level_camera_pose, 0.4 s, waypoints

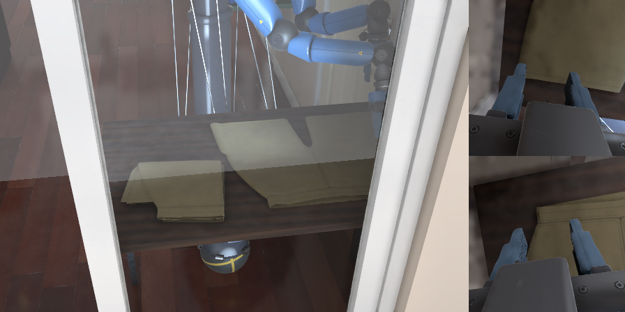R 453 854 1330, 8 85 -52, -99 0 -15, 55. L 491 857 1691, 4 96 -27, -99 0 -16, 50. Base. Camera 1037, 0 58 82, 100 0 0
R613713583508585448401500485055 L623714673504596473401500484050 B500500500

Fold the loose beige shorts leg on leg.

R613737582 L623738673504596473401500484050
